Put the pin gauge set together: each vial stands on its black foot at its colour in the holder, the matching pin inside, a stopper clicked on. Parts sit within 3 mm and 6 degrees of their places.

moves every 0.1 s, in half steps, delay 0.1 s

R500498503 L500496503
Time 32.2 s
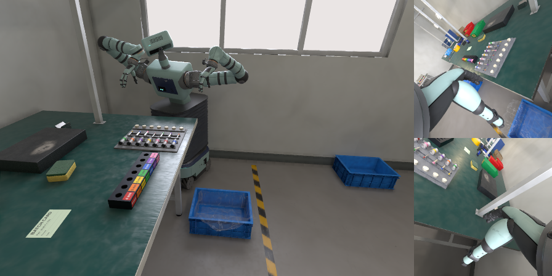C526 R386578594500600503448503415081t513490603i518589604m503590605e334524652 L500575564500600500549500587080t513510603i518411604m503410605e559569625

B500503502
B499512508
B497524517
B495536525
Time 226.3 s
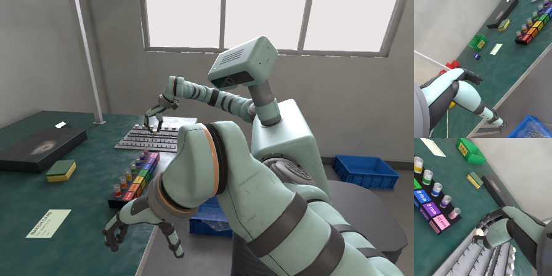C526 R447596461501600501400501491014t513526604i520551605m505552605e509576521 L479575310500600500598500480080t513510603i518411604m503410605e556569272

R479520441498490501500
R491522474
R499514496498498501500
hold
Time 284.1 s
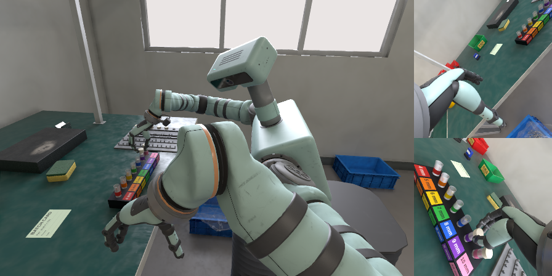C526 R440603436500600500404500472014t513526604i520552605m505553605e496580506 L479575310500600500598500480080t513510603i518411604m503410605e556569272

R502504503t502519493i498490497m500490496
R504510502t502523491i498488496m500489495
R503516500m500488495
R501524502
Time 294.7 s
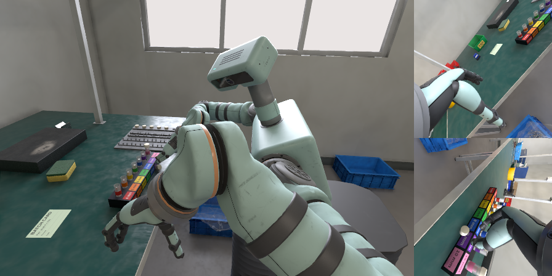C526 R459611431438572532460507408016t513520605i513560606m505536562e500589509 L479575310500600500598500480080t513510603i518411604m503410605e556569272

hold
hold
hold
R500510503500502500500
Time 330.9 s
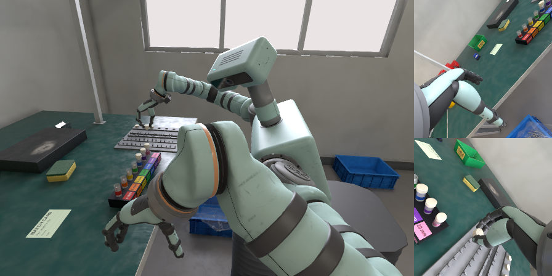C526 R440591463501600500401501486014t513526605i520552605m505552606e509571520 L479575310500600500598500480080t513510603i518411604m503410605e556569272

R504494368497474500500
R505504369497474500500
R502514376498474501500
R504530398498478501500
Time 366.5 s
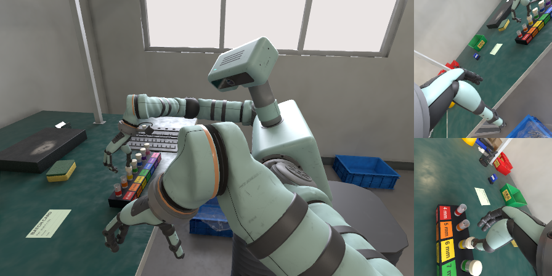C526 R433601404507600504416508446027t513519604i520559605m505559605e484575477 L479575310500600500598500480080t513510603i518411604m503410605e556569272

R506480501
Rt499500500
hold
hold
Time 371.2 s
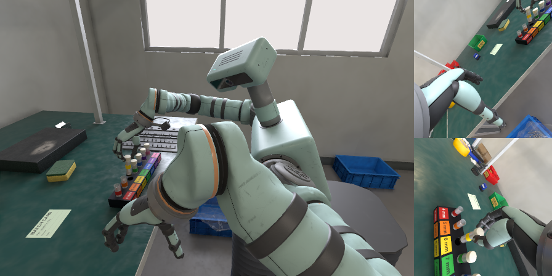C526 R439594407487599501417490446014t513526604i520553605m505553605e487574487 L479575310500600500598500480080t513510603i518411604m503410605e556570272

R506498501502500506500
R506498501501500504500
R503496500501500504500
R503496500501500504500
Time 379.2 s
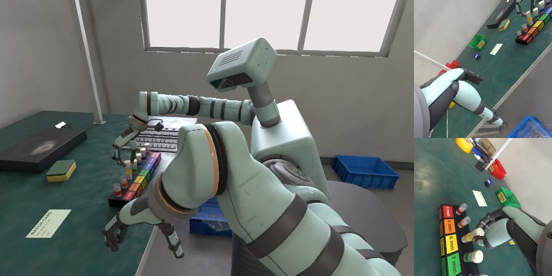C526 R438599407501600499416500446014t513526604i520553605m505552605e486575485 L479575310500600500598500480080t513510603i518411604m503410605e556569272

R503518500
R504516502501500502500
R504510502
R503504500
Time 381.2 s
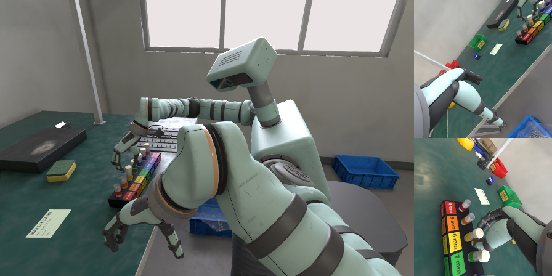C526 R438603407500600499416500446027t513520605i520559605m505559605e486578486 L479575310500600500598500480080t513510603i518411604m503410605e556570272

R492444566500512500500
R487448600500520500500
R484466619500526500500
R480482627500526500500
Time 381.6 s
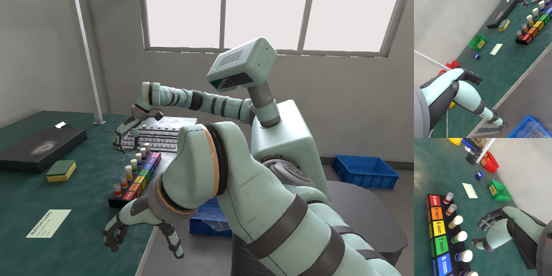C526 R435593423500600499410500456027t513520605i520559605m506559605e490572494 L479575310500600500598500480080t513510603i518411604m503410605e556569272

R480490627500526500500
R481496629502528499500
R481500629502528499500
R481504629500526500500
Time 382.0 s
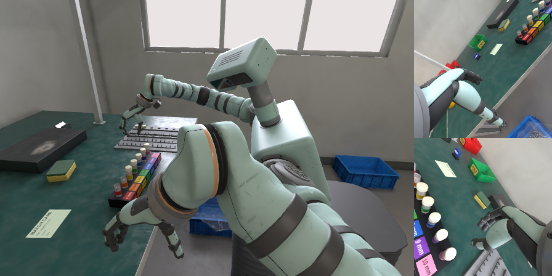C526 R431592451500600499403500475027t513520605i520559605m506559605e499571509 L479575310500600500598500480080t513510603i518411604m503410605e556570272

R481508629501526502500
R483512628503526500500
R482514626502526499500
R482518626500526500500
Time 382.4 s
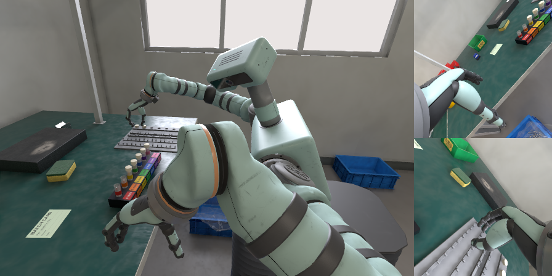C526 R427594479500600499400500495027t513520605i520559605m506559605e508572520 L479575310500600500598500480080t513510603i518411604m503410605e556570272

R482522626501526502500
R480526624503526500500
R482532623503526500500
R486536608501524502500
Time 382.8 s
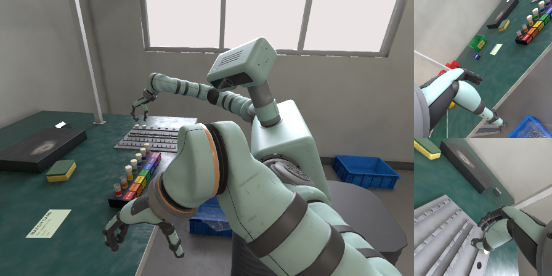C526 R422600507500600499401501515027t513520605i520559605m506559605e514574525 L479575310500600500598500480080t513510603i518411604m503410605e556570272

R488540584501520502500
R492536556503512500500
R495526526501506502500
R499514508
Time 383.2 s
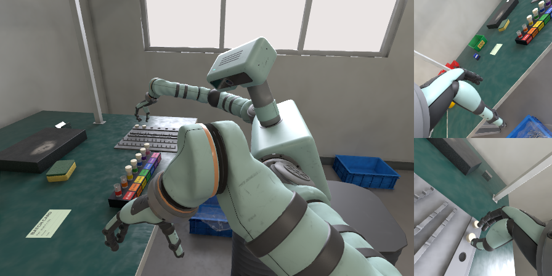C526 R420609524500600500404500527027t513520605i520559605m506559605e515578526 L479575310500600500598500480080t513510603i518411604m503410605e556570272

hold
hold
hold
hold
R503510498502500499500
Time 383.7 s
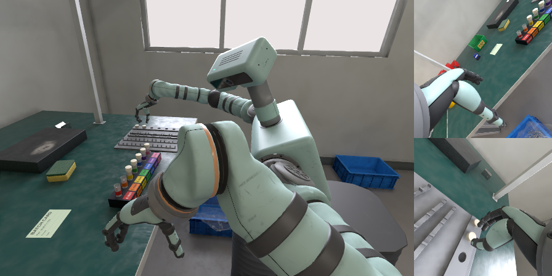C526 R419610525500600500404500528027t513520605i520559605m506559605e515579526 L479575310500600500598500480080t513510603i518411604m503410605e556570272

R504522499
R504524499
R504518499
R503512500
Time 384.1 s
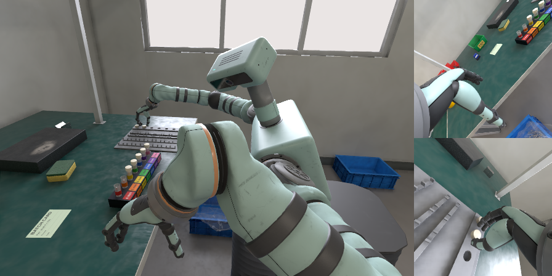C526 R420615524500600500404500528027t513520605i520559605m506559605e516581526 L479575310500600500598500480080t513510603i518411604m503410605e556570272

R503506500
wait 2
Rt500504500i500497500m500498500
Rt500506500i500494500m500496500
Rm500496500
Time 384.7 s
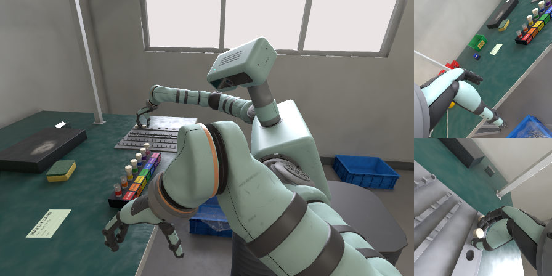C526 R420616524500600500404500528026t513520605i520558605m506559605e516582526 L479575310500600500598500480080t513510603i518411604m503410605e556570272

Rt500505500i500494500m500496500
Rt500505500i500494500m500496500
Rt500500499i499499500m500495501
Rt500504499i499497499m500499500
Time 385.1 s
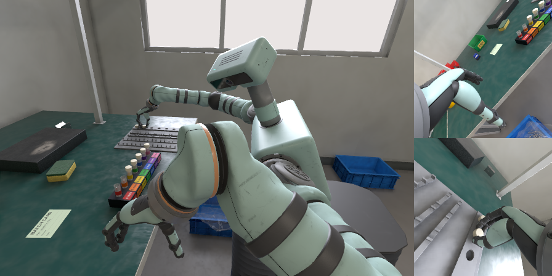C526 R420616524500600500404500528016t513525605i521552606m506554605e516582526 L479575310500600500598500480080t513510603i518411604m503410605e556570272

Rt501510497i499496498m500498498
Rt501515496i499493498m499496497
R503498500t502516495m499495497
Rt502514496i499492498
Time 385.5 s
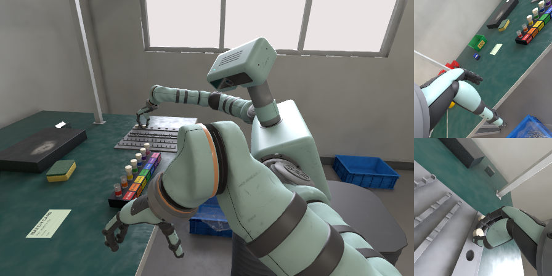C526 R420616524500600500404500528014t512526604i520552606m506554605e516582526 L479575310500600500598500480080t513510603i518411604m503410605e556570272

Rm500494498
R502496499i498492497
R502482499
R504462492500498500500
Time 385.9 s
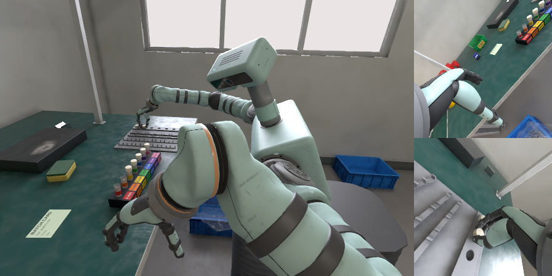C526 R420616524500600500404500528014t512526604i521551606m505553605e516582526 L479575310500600500598500480080t513510603i518411604m503410605e556570272

R509438461500492500500
R512424429500486500500
R516430404500480500500
R518444387500476500500
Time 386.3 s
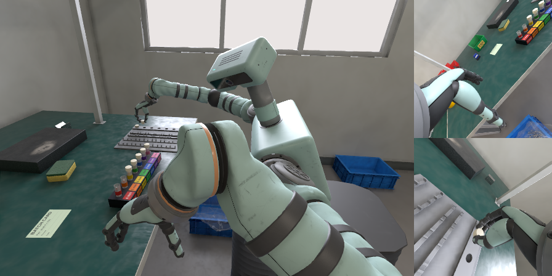C526 R421605516500600501402500522014t512526604i520552605m505553605e515577526 L479575310500600500598500480080t513510603i518411604m503410605e556570272

R519456378499474498500
R520464376499472498500
R520470376499472498500
R520474376499474498500
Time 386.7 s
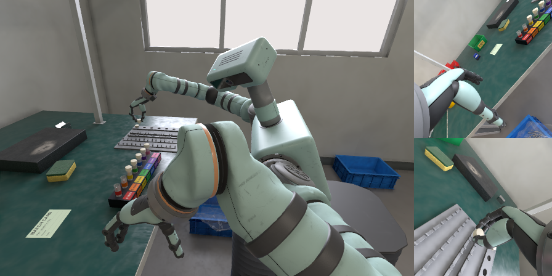C526 R424595490500600501400500503014t513526604i520552605m505553605e511573522 L479575310500600500598500480080t513510603i518411604m503410605e556570272

R520478373497472500500
R520480373498472501500
R521484374500472500500
R521488374499472498500
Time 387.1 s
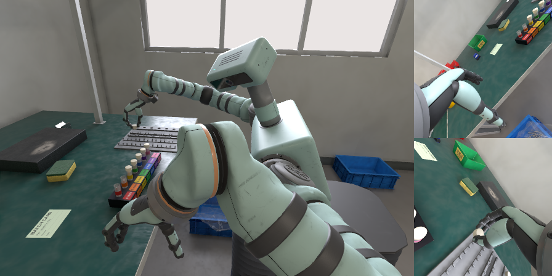C526 R428590462500600501402500482014t513526604i520552605m505553605e502571514 L479575310500600500598500480080t513510603i518411604m503410605e556570272

R521492374497474500500
R521494374498474501500
R520500376498472501500
R521504374498472501500
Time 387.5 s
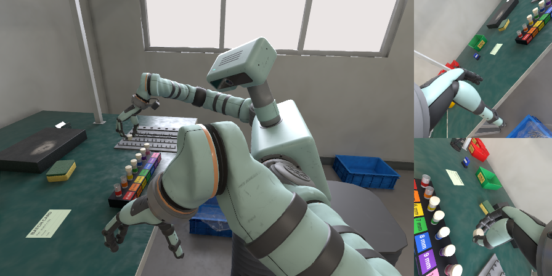C526 R432589430500600501408501460014t513526604i520552605m505553605e491570496 L479575310500600500598500480080t513510603i518411604m503410605e556570272

R521512377500472500500
R519522381499474498500
R517532402497480500500
R513538433498486501500t501513496
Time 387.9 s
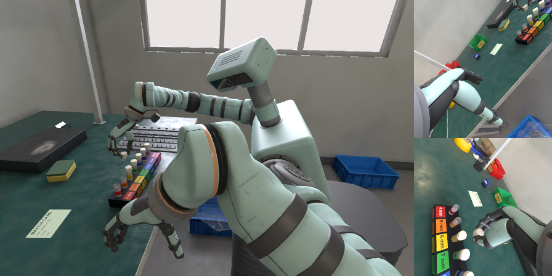C526 R436594403501600502418502442014t513526604i520552605m505553605e485572478 L479575310500600500598500480080t513510603i518411604m503410605e556569272

R508534467498492501500
R506524491
R503510500
hold
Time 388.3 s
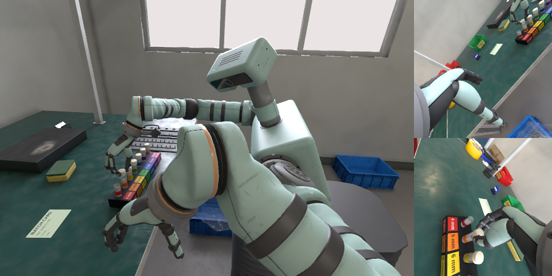C526 R437600396501600501421501438014t512526604i520552605m505553605e484576476 L479575310500600500598500480080t513510603i518411604m503410605e556569272

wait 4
R502496503
hold
R502496503
hold
hold
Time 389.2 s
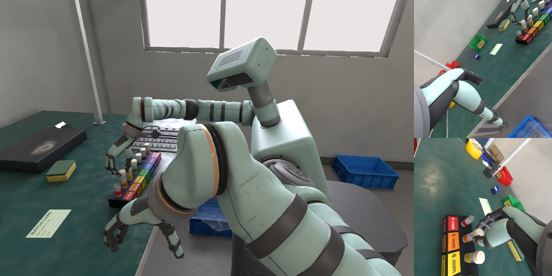C526 R437601396501600501421501438014t512526604i520552605m505553605e484576476 L479575310500600500598500480080t513510603i518411604m503410605e556569272

R502498503496500501500
R502500503493500500500
R502502503
R504504502
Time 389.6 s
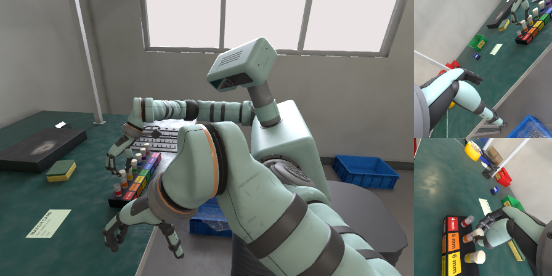C526 R437601397500600498421499438014t512526604i520552605m505553605e484577477 L479575310500600500598500480080t513510603i518411604m503410605e556569272

R503504500
R503504500
hold
R502498503
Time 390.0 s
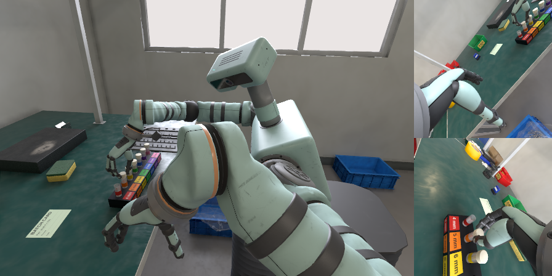C526 R437603396501600498421499438014t512526604i520552605m505553605e484579477 L479575310500600500598500480080t513510603i518411604m503410605e556569272

hold
hold
Rt500510497i499494498m500496498
Rt500503499i500498499m500499499
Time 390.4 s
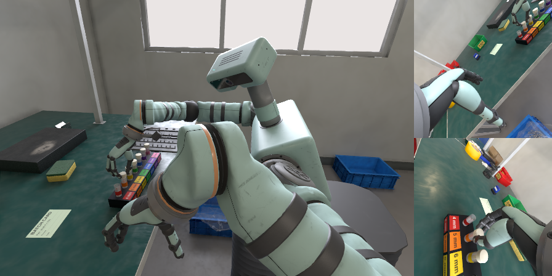C526 R437603397501600498421499438014t512526604i520552605m505553605e484579477 L479575310500600500598500480080t513510603i518411604m503410605e556569272

R503498500t500499500i500501500m500501500
Rm500501500
Rt501498500i500502500m500502500
Rt500498500i500503500m500503500
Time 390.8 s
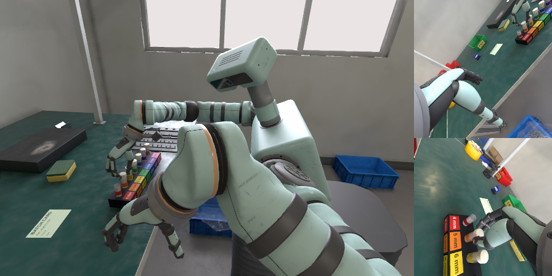C526 R437603396501600498421499438017t512524605i520553606m505555605e484579477 L479575310500600500598500480080t513510603i518411604m503410605e556569272

Rt500495500i500507500m500505500
Rt500496500i500505500
Rm500502500
Rt501499500
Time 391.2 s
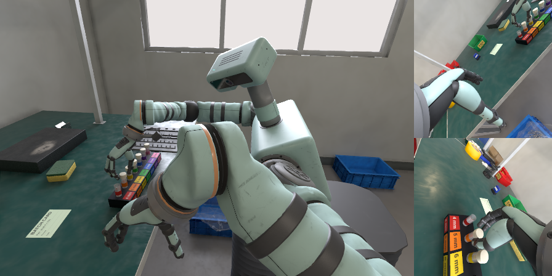C526 R437603397501600498421499438027t512520605i520559605m505560605e484579477 L479575310500600500598500480080t513510603i518411604m503410605e556569272

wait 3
R501490502
R501484502
R503482500
R502484499
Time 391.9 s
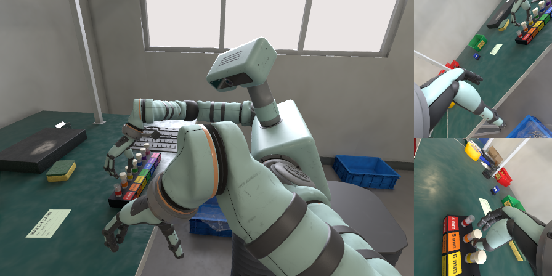C526 R437601397501600498421499438027t513520605i520559605m505560605e484578477 L479575310500600500598500480080t513510603i518411604m503410605e556569272

R495488496503500498500
R488492491506500495500
R485496486508498494500
R482498486508498494500
